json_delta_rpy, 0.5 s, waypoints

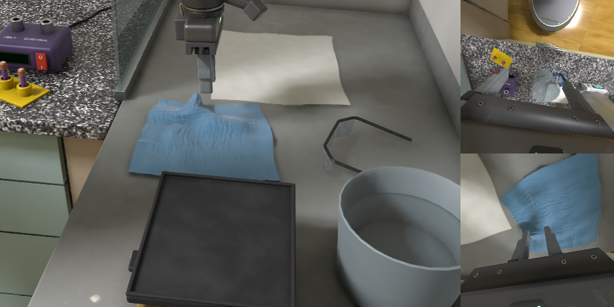R 499 -615 85, 0 -7 -100, -100 -6 0, 29. L 449 -85 272, 0 0 -100, 0 100 0, 110. Camera -335 -761 557, 80 10 -59, 16 -99 5

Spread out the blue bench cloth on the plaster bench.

{"right": {"position": {"x": 13.3, "y": -28.9, "z": 4.1}, "rotation": {"roll": -1.6, "pitch": 0.0, "yaw": 0.0}, "grip": 0.18}, "left": {"position": {"x": 0.1, "y": 0.3, "z": -0.2}}}
